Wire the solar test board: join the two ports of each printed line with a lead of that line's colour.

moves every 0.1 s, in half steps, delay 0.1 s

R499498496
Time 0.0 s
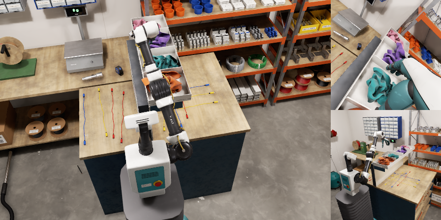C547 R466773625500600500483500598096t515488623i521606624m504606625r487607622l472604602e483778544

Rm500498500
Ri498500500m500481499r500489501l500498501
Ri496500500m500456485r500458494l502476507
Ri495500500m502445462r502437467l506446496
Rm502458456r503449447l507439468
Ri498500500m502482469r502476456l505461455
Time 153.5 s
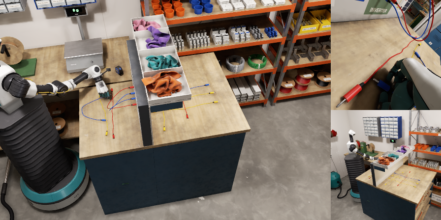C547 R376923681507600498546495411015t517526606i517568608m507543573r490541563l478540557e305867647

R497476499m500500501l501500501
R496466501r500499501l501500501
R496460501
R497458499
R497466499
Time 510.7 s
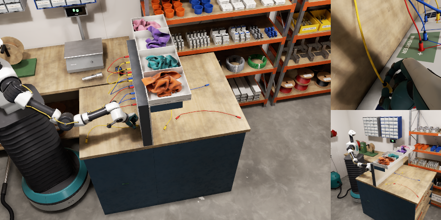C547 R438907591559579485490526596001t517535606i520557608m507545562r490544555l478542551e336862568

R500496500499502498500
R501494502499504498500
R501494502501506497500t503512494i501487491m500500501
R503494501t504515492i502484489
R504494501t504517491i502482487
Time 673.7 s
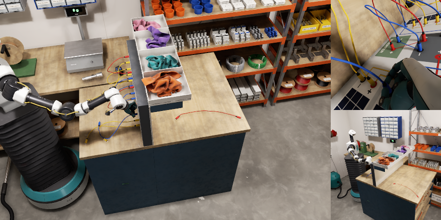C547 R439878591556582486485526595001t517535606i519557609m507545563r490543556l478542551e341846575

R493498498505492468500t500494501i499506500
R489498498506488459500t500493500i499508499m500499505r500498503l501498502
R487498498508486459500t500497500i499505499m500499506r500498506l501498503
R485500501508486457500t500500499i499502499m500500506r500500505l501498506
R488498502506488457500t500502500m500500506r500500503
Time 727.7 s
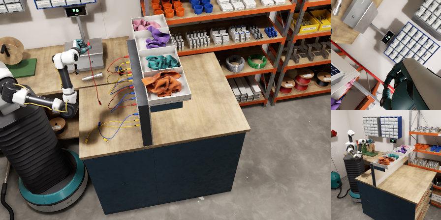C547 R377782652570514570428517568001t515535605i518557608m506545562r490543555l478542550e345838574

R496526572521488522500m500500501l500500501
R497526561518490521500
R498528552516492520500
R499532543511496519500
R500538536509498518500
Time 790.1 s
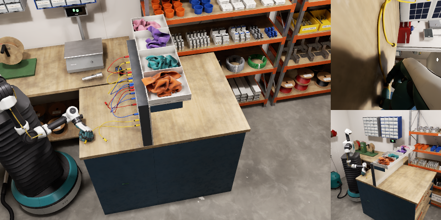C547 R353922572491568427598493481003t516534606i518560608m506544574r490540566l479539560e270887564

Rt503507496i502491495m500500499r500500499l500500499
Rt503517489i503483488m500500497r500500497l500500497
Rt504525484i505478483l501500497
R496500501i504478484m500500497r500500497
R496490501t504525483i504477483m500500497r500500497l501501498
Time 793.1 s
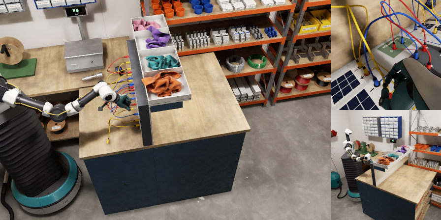C547 R434865591575561476486550585001t517535607i519558608m506545562r490543556l478542551e329844570

Rt501516490i503485490m500501498r500501498
Rt500512493i502488493m500501499
Rt501512493r500500499
Rm500500501r500500501
R493496498
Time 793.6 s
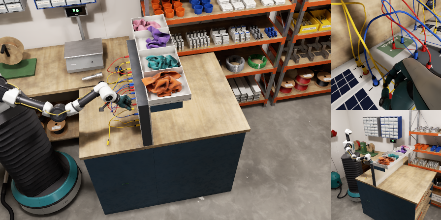C547 R435865591577560478485550585002t517535606i518558608m506546561r490544554l478543550e329844570

hold
hold
R496496499m500499501l501499501
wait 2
R504494499499500504500
R508494499499500509500
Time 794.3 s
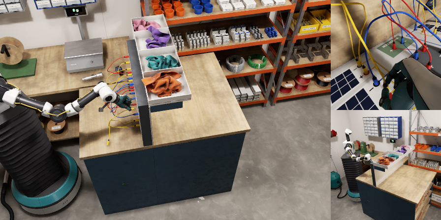C547 R435865591577560478486550585002t517535606i518558608m506545563r490544556l478542551e329844570

R505494502
R501496504499498503500
R504496501
R506494500
R503496501
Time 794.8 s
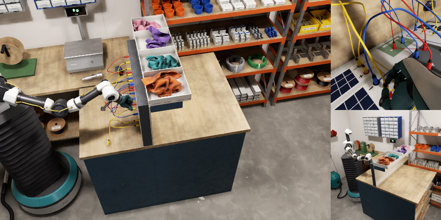C547 R438865591575563478483550585002t517535606i518558608m506545563r490544556l478542551e331839576

hold
hold
hold
R498494501499502504500
R498492501498502507500
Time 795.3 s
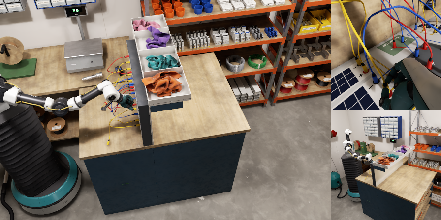C547 R438865591575563478483550585002t517535606i518558608m506545563r490544556l478542551e332838577

R501492502498500507500t501513493i502487492
Rt502516491i503484490
R501496502500500500500t502518489i501483488
R499498504t503521487i498484488
Rt505523485i502480484
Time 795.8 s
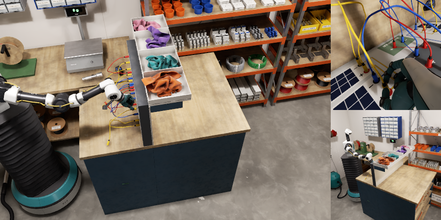C547 R439865591572566477481550584001t515535606i521557608m506545563r490544556l478542551e334833581

Rt506525482i504477481
hold
R496496501t506526481i505477482
hold
R496496499
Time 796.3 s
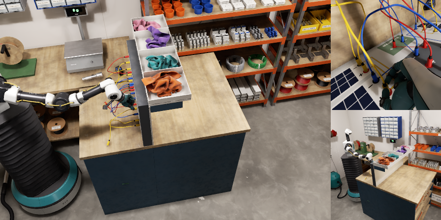C547 R440865592572566477481550584002t515534607i519557608m506545563r490544556l478542551e334832582

hold
hold
Rt504523484i504480485
Rt502511495i502491495
Rt500499500i500501500
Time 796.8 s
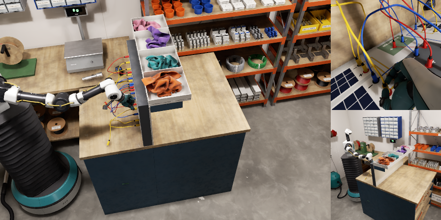C547 R440865592572566477481550584002t516534607i519557608m506545563r490544556l478542551e334832582

Rt500497500i499503500
Rt500494500i499505500
Rt500493500i498507500m500499504r500498503l500499503
Rt501497500i499505500m500499506r500499503
Rm500500506r500499505l501498506
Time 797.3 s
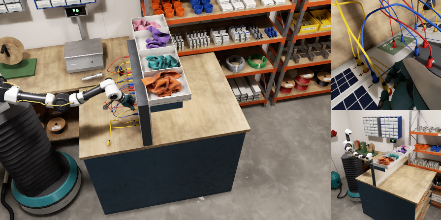C547 R440865592572566477481550584009t516529607i518562608m506545564r490543556l478542551e334832582

Rm500500506r500499503l500499503
R493498498502496489500m500500505r500497504
R490498497504488477500t501501500m500499504r500499504l500500502
R488500496505484468500m500500502r500499504
R486498497506482464500m500500501r500500502
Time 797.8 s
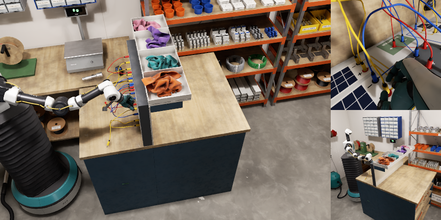C547 R440865592577560481482550585011t517529607i518565608m506544573r490540563l478540556e332839575

R485500499508480463500m500500501r500500502l500500502
R487498500508480463500
R487500500507480461500t500500499
R487500500507480461500l501499501
R489500498507482468500
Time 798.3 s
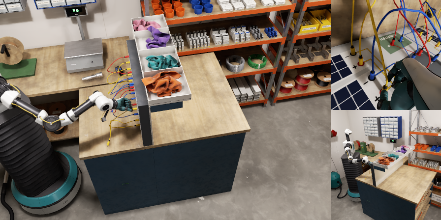C547 R438865592595532498485551585010t518530607i518565608m506543574r490540566l478540559e321848552

hold
hold
hold
hold
R496496501499500498500
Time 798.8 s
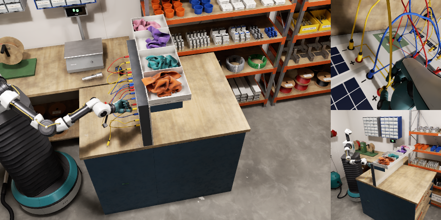C547 R437864592598518506485550585010t517529606i518565608m506543574r490540566l479539560e318846544

Rt500504500i500495499
R498496501500500500500t500505500
R498496501i501495500
Ri501495500
Ri501495500
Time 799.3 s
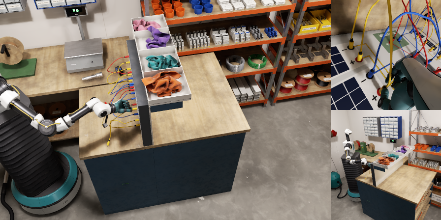C547 R437864592598518506485550585004t517533606i518561607m506543574r490540566l479539560e318847544

Rt500501500i500495500
Rt500502500i500495500
Rt500503500i500495500
R498496501t500499500i500499500
Rt501504498i501495497m500500499r500500499l500501499
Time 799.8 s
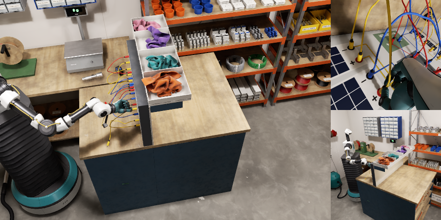C547 R437865592598518507485550585000t517535607i519555609m506543574r490540566l479539560e318847544

R501496504t501509495i502490494m500500497r500500497l500500497
R506496504t502513493i503487492l501500497
R512494504m500500497r500500497l501500497
R518494504m500500497r500500497l501501497
R521496505m500500497r500500497
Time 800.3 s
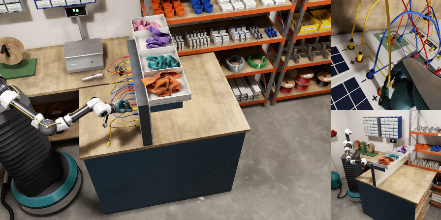C547 R438864592598518507485550585000t518535606i519554608m506543571r490540563l479539557e319847546

R525498506m500500497r500500497l500500498
R527500505m500500497r500500497l500500498
R534500505
R537500503i502487494m500500497r500501497l500501498
R538500505
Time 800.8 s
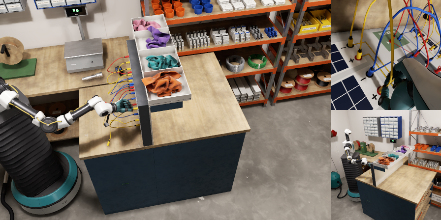C547 R439864592598518507485550585000t519535604i519555606m506543566r490540559l479540553e321848551

hold
Rt499512497m500501498r499501499l500501499
hold
R533502503t499510498i500488497m500501499
R519500499t500504499i500495499m500500501r501500500
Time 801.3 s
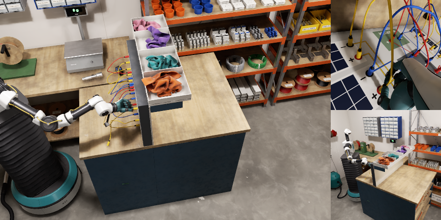C547 R440863593598518507485550585000t520536603i521556605m506544563r490541557l478541551e322848553

R501498497t500499500i499500500m500499501l500499501
R497498499t499497500i499503500
R496496501t500496501
R493490505504504499500t500497501
R488482509506508500500t501498501i500502501
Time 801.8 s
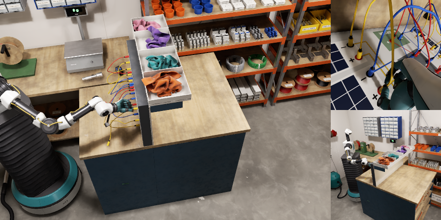C547 R440864593598518506485550585002t519533602i521558605m506544564r491541557l478541552e320847548

R481472513511516502500t500499501i500502501m500500502r500499502l501500501
R478466515516522503500t499499502i499503502m500500506r500498503l501498503
R475460513520526503500i498504502m500500506r499499506l501499505
R475458513521528505500t498499502m500500506r499500504
R476454511523530504500i498502501m500500505r499500503l500500503
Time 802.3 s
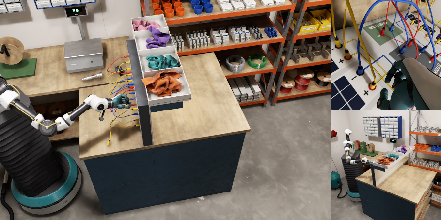C547 R435857594597521492500538593006t519531605i519562607m506543570r490540561l479539556e318849545

R476454509525532504500t499499501r500500502
R472456506527536505500r500500502l500500502
R469456503529540504500r500500502
R465462498532542505500r500500502l500500502
R461470491534544507500
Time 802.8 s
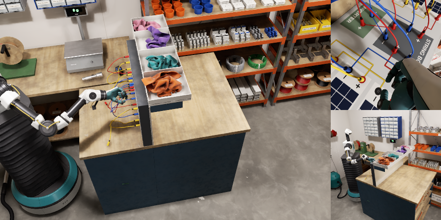C547 R429847595591529470525519595008t518531606i518563608m507543574r490540564l479539559e317852547

R454488485534546507500
R447502477534548507500
R442520470534548507500
R438534465537548508500
R435550462537548508500
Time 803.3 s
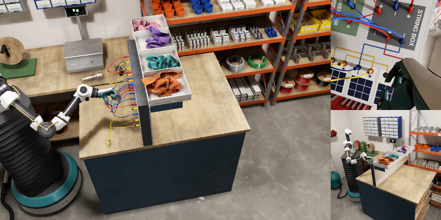C547 R415848588569549447565492576008t518531606i518563608m507543574r490540566l478539560e314854546

R431562457535548509500
R429576456534548507500
R431584457534546507500
R434590458533546509500
R436594457533546509500
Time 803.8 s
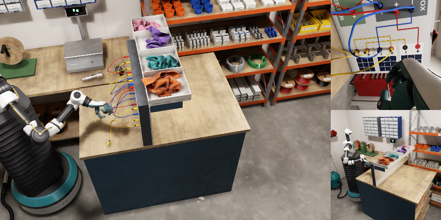C547 R396868576541571443590478537008t518531606i518563608m507543574r490540566l478539560e306853534

R443596461535546509500
R450600463535546509500
R462598467535548509500
R477594472535548509500
R502584482535548509500
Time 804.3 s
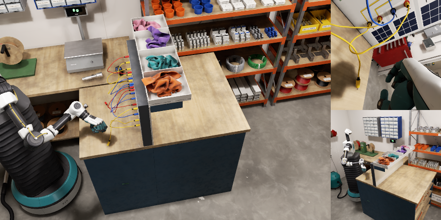C547 R383895567513589457598481490008t518531606i518563608m507543574r490540566l478539560e298857530

R524574489534548507500
R537552497527538505500
R539532503520526503500
R525512504511514502500
R508502504
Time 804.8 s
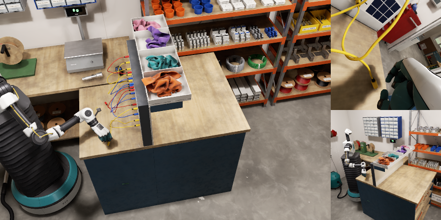C547 R389910565497598479589493455008t518531606i518563608m507543574r490540566l478539560e299866542

hold
hold
hold
hold
R501496502
R503496501
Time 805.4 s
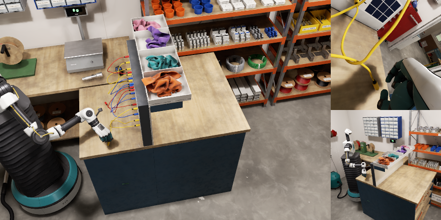C547 R389911566497598480589494454008t518531606i518563608m507543574r490540566l478539560e300866543

hold
hold
hold
R501502504
R506508504
R508514504500498500500
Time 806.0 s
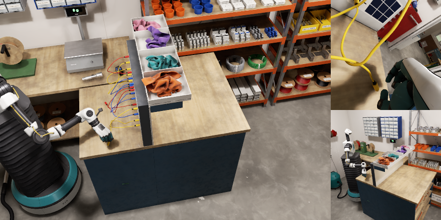C547 R390911566497598480589494454008t518531606i518563608m507543574r490540566l478539560e300867544

R508516504
R506518504499498498500
R506516504499496498500
R501518502
R500518500
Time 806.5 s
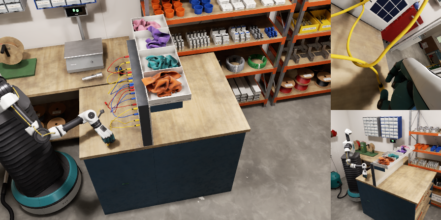C547 R393916566498598480590493456008t518531606i518563608m507543574r490540566l478539560e299869548

R498514501
R499508503
R498502501
hold
R498496501
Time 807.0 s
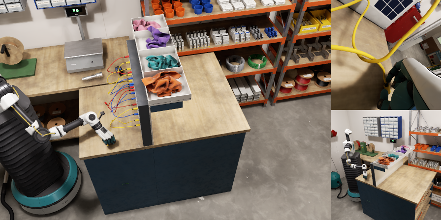C547 R393920566498598480590493457008t518531606i518563608m507543574r490540566l478539560e299871550

hold
Rt500505500i501495500
hold
Ri501495500
Rt500499500
Rt500502498i500495497m500500499r500500499l501500499
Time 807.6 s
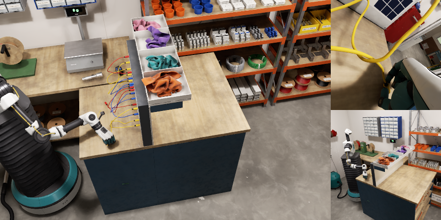C547 R393920566498598480590493457002t518534606i519559609m507543574r490540566l478539560e299871550

Rt501508495i502491494m500500497r500500497l501500497
R496494501t501513493i502488492
R489488500m500500497r500500497l501500497
R482474498t501513494i502487493m500500497r500500497l501500497
R477442500496492501500m500500497
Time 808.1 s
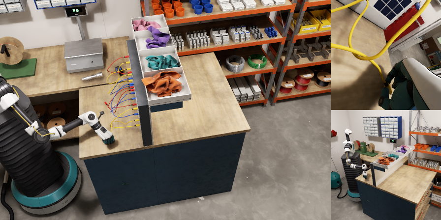C547 R391918566498598480590493457000t518535605i518558607m507543570r490540562l479539556e298871549

R476410504492482501500m500500497r500500497l500500498
R490392514485468501500t503511495i496489493m500500497r500501497l500500498
R512390521480458503500
R529396526476452504500t505510496i495489493m500500497r500501498l500501498
R538404529476450504500
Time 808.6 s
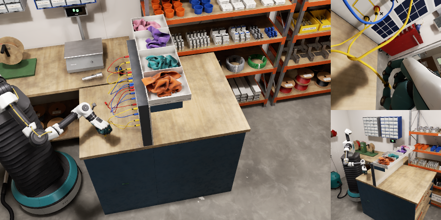C547 R390898568502595470597490477000t515537604i525556608m507543566r491540558l479539553e302860536

R540414528476452504500
R540418528475450503500t504510495i501489493m500501499r499501499l500501499
R539426526477450502500t503512494i502488492
R537432525477450502500m500501499l500501499
R534438524477450502500m500501499r500502499l500501499
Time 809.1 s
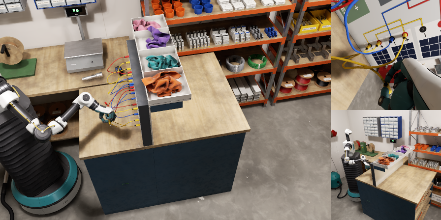C547 R402874574519586453596494527000t519535605i522557608m507544563r490541557l478541551e310851537

R534442524475450503500t501513493i497487492
R532448524475450503500
R530454525475450503500
R527458522477450502500
R525460521477450502500
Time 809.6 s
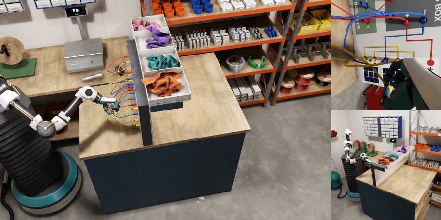C547 R411861580539576448574507567000t516537605i521557608m507545562r490543556l478542551e316848542

R524464519477450502500
R522468520475450503500
R521474518475450503500
R521478516477450502500
R521482516480452503500
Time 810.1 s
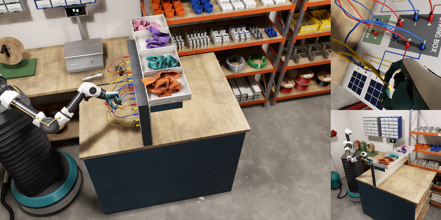C547 R419853585560567456538525589000t516537605i521557608m507545562r490543556l478542551e321845547

R523484515480454503500
R526488514479456501500
R530492512479458501500t503510496i500487493
R536494512479462501500t503506498i499491495
R541494513482464502500t503505498i500493496
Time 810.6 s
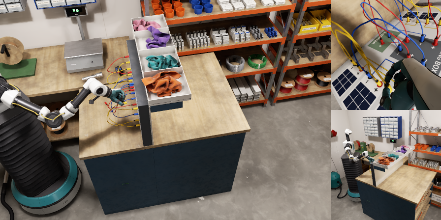C547 R427850589573562471501542591000t516536605i519557608m507545562r490543556l478542551e326843558

R536496510487474500500t502507497i502492495
R525496506492484501500i502491495
R511496502496492499500t500509496
Ri501490495
R496494499
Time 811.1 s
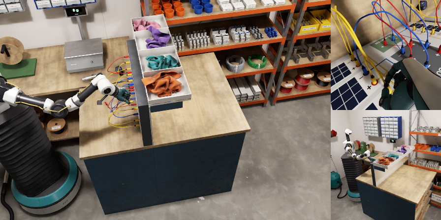C547 R435850592577560478485550585001t516535606i520557608m507545562r490543556l478542551e332837573

Ri501490494
Rt502510495
Ri502489494
hold
hold
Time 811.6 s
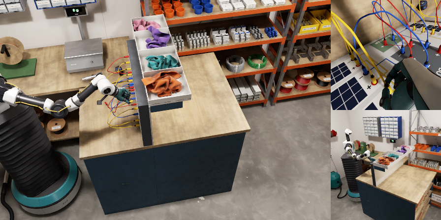C547 R435850592577560478485550585001t516535606i518557608m507545562r490543556l478542551e332837573

hold
R499496498498504507500
R501498497497510514500t501511495i502489493
R502498499496512518500
R500500500498512518500
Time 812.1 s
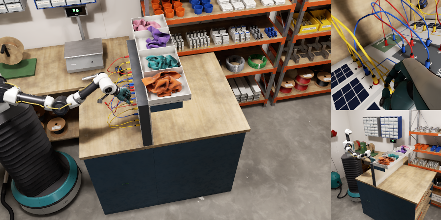C547 R436851591572565474486550585001t516535606i518557608m507545562r490543556l478542551e333834577

R497498499t502512494i503488492
R495496498499502503500i503487492
hold
hold
hold
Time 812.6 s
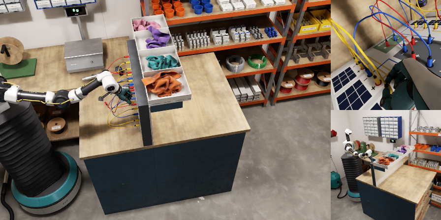C547 R436851590566569471486550585001t515535605i518557608m507545562r490543556l478542551e335828583

hold
R494496500
R492494501
hold
hold
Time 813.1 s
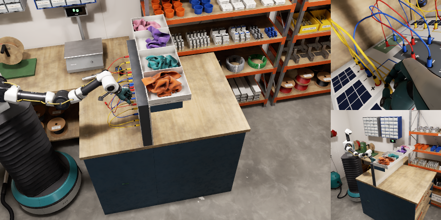C547 R436851591567569471486550585001t515535605i518557608m507545562r490543556l478542551e335829583

hold
R497498499500504500500
R500498500501506497500
R501498502501506497500
R503496501t501512494
R504496501
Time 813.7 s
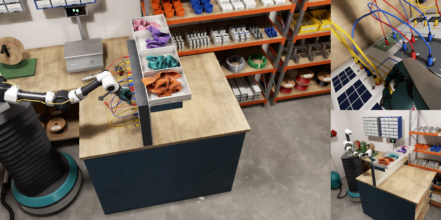C547 R437851591566568469489550586001t515535605i518557608m507545562r490543556l478542551e335829583

R505496502
R503494501
R501494502t502513494i503486492
hold
hold
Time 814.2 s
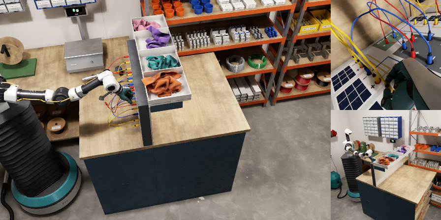C547 R438851591566568469489550586000t513536605i519556608m507545562r490543556l478542551e336826585

hold
hold
hold
R494498502
R489498500
hold
